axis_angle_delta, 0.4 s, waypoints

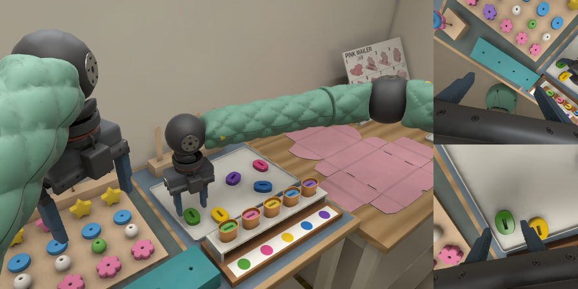R 890 -138 47, -1 0 -100, -51 -86 1, 54. L 859 126 273, 0 0 -100, 0 -100 0, 110. Camera 519 324 601, 45 -71 -54, -85 -53 -1

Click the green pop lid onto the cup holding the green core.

right position: 0.2 0.0 -2.1; rotation: 0.16 -0.05 0.99 1.4
left position: -0.1 0.0 0.1; rotation: 0.04 -0.98 0.20 0.1
